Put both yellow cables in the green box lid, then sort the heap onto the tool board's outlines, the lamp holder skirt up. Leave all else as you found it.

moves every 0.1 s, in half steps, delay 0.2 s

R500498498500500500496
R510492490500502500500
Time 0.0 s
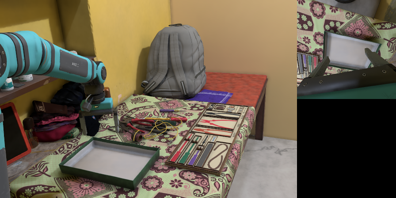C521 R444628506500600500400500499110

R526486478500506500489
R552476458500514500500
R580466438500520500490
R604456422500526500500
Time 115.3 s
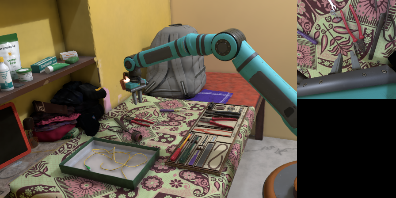C521 R469658647501600500426500432024

R484536501
hold
hold
hold
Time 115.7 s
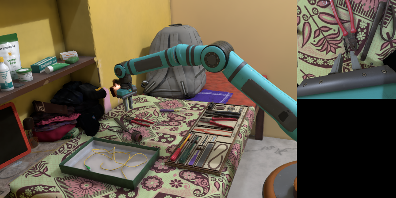C521 R458668648500600499433500426024

hold
R503506500500502500497
R501518501
R501536501501504501497
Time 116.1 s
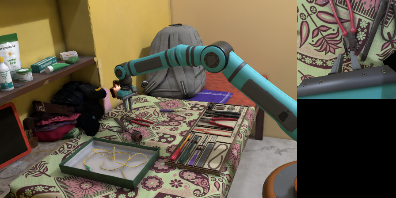C521 R458668648500600499433500426023

R501546501503504500500
R501546501503504500497
R503538500
R503524500500500500500
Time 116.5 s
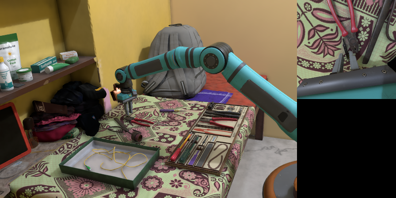C521 R458675649500600500431500427015

hold
R501500499
hold
R501496499500500500497
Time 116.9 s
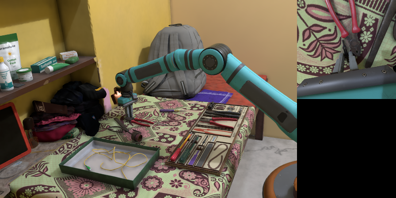C521 R458679649500600500431500427015

hold
R501496499500500500497
hold
R501496499500500500497
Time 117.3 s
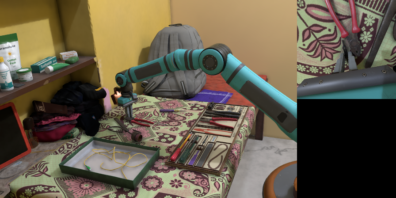C521 R458679649500600500431500427009

hold
R501488499
R501474499
R501454499
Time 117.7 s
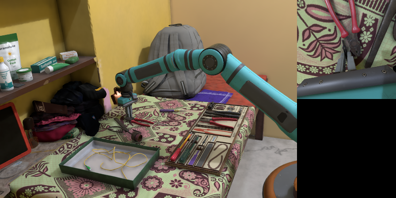C521 R458679649500600500431500427008

R501434499
R503430500
R503436500
R501454501
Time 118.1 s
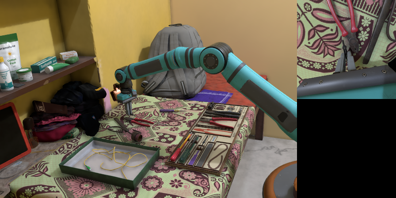C521 R458672649500600500431500427008

R501474499
R501488499
hold
hold
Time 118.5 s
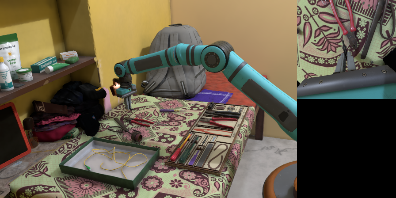C521 R458665649501600500431500427008

hold
R503474497
R509454492501504501500
R536448466501514501500
R570458437500526500500
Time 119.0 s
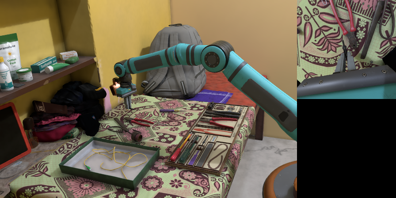C521 R458664649501600500431500427008

R601474409500538500500
R620486393500546500500
R628494385500548500500
R630496382500550500500
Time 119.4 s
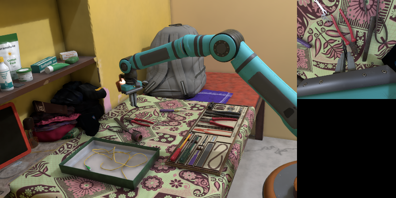C521 R471658636500600501419500441008

R630496383500550500500
R628496382500550500500
R628496382500550500500
R629496382498550499500
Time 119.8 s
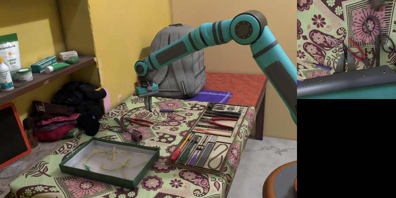C521 R489658620500600501407500463008

R630496383498550499500
R630496383498548500500
R630496383500548500500
R629496383500550500500
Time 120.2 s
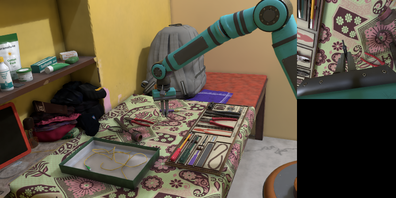C521 R510658601500600501400500491008

R629498383500550500500
R629498383500550498500
R624506387500546498500
R613516396500544498500
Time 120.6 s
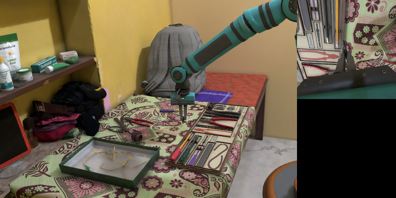C521 R531658581499600501402499519008

R587540421498532501500
R558558449498522501500
R530568474
R514562487
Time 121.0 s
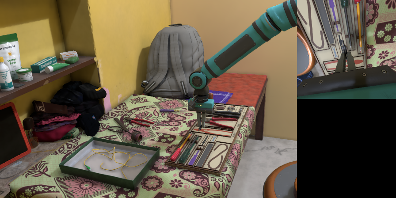C521 R550663565499600501409499542008

R506548495
R503534496
R502524499
R500518500
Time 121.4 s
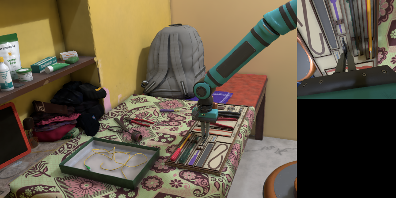C521 R551672563500600500410500544008

R500512500
hold
hold
R502498499
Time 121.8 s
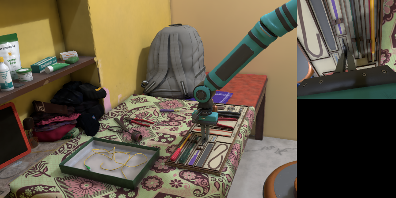C521 R551675563500600500410500544008

hold
hold
R502498499500502500507
hold
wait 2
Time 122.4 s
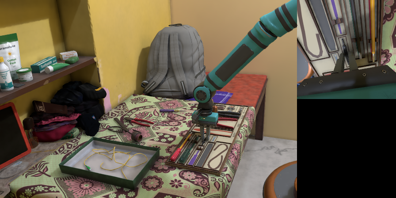C521 R551675563500600500410500544015

R502486499
R502466499
R496436504500496500500
R485408514500490500500
R460404536500476500503
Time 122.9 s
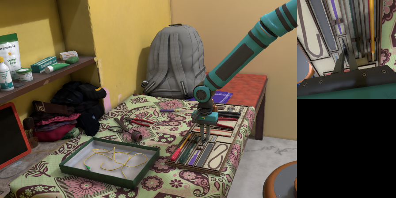C521 R551674563500600500411500545015

R428424563500456500500
R402454586500442500500
R386478601500432500500
R382490608500430500500
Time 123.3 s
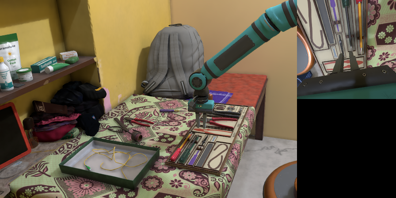C521 R546660568500600500406500534018

R380496609500428500500
R380498609502428502504
R379498609502428502500
R379498607502430502504
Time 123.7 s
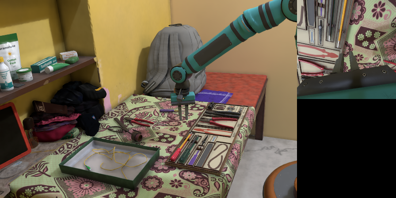C521 R524657587501600500400501491018

R378498607500430500500
R380498607500428500500
R379498608501428503500
R382498608501428503503
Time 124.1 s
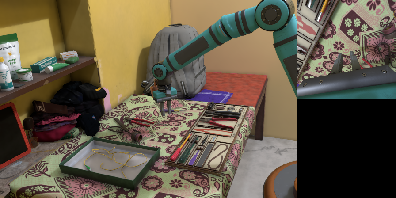C521 R506657603500600500410500457023

R381498608500430503500
R388510600501434501500
R403528586501442502500
R429544562501458502500
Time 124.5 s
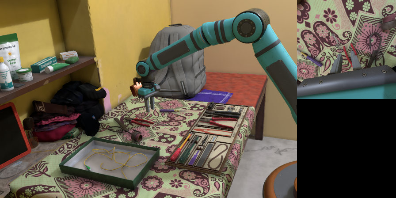C521 R487657621500600500435500424026

R458552536501476502500
R483542515
R495524504501496502500
hold
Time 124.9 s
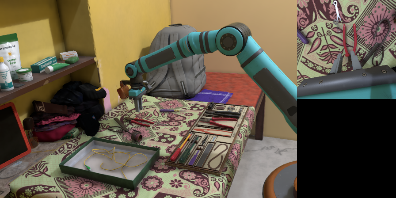C521 R473664633500600500458500409026

R502500499
hold
hold
R500508500500500500496
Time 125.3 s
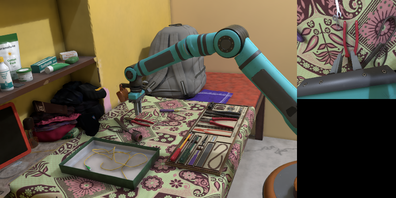C521 R472667634500600500460500409026

R501520502500500500493
R501536502
R501544502
R502542499502500499500
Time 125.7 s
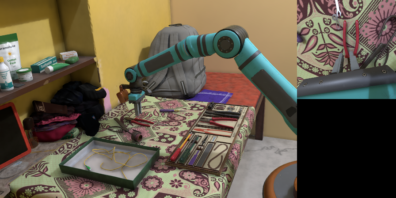C521 R472670634500600500460500409019

R502536499
R502522499
hold
hold
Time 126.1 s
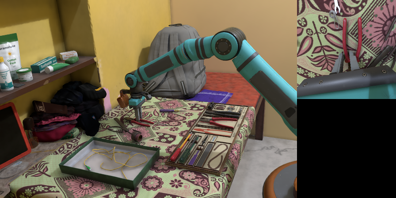C521 R472677634500600501459500409019

hold
R501496497500500500481
hold
hold
R502496499
